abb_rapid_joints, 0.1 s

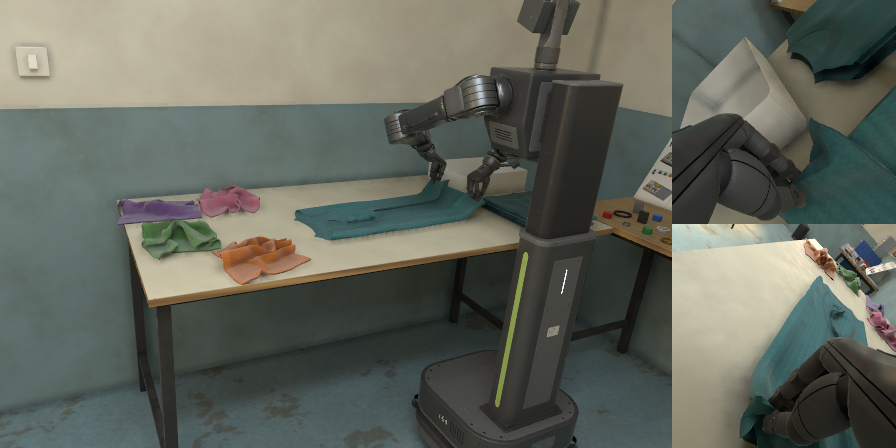R joints 19 41 -57 126 55 -65 -30, 292 -41 73, 0 0 -100, -4 100 0, 2, tips 12 27 105, 17 42 105, 4 43 105, -11 39 102, -24 40 92. L joints 62 19 -85 71 93 -49 -47, 518 -29 72, 0 0 -100, -3 100 0, 3, tips 13 -28 105, 19 -43 106, 5 -43 106, -11 -39 103, -24 -40 92. Torso joints 782. Base. Camera -1152 1272 658, 83 -43 -36, -44 -89 6
T_ROB_R: MoveAbsJ [18.8,41.1,-56.9,125.9,55.3,-65.2,-29.9], vmax, fine, tool0;
T_ROB_R: g_MoveTo 2.5;
T_ROB_R: Set_thumb [11.7,27.2,105.3];
T_ROB_R: Set_index [16.7,41.9,105.4];
T_ROB_R: Set_middle [3.9,42.6,105.2];
T_ROB_R: Set_ring [-11.2,39.5,102.4];
T_ROB_R: Set_little [-23.6,39.6,91.9];
T_ROB_L: MoveAbsJ [62.2,18.6,-85.2,70.9,92.8,-48.7,-46.9], vmax, fine, tool0;
T_ROB_L: g_MoveTo 2.9;
T_ROB_L: Set_thumb [13.0,-27.7,105.4];
T_ROB_L: Set_index [19.1,-43.4,105.9];
T_ROB_L: Set_middle [4.6,-43.1,105.7];
T_ROB_L: Set_ring [-10.5,-39.2,102.5];
T_ROB_L: Set_little [-23.7,-40.0,91.7];
Set_torso [782.0];
Set_base [0.0,0.0,0.0];

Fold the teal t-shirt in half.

T_ROB_R: MoveAbsJ [19.7,40.0,-56.8,126.9,55.1,-66.9,-28.2], vmax, fine, tool0;
T_ROB_R: g_MoveTo 0.0;
T_ROB_R: Set_thumb [14.8,52.1,95.7];
T_ROB_R: Set_index [16.3,28.5,100.0];
T_ROB_R: Set_middle [4.1,36.5,102.1];
T_ROB_R: Set_ring [-10.8,38.6,101.9];
T_ROB_R: Set_little [-23.4,40.3,91.8];
T_ROB_L: MoveAbsJ [62.8,19.9,-84.8,72.7,93.0,-49.6,-46.3], vmax, fine, tool0;
T_ROB_L: g_MoveTo 0.0;
T_ROB_L: Set_thumb [15.1,-53.1,94.7];
T_ROB_L: Set_index [16.4,-29.1,99.9];
T_ROB_L: Set_middle [3.8,-36.5,102.4];
T_ROB_L: Set_ring [-10.2,-38.0,102.0];
T_ROB_L: Set_little [-23.4,-40.5,92.0];
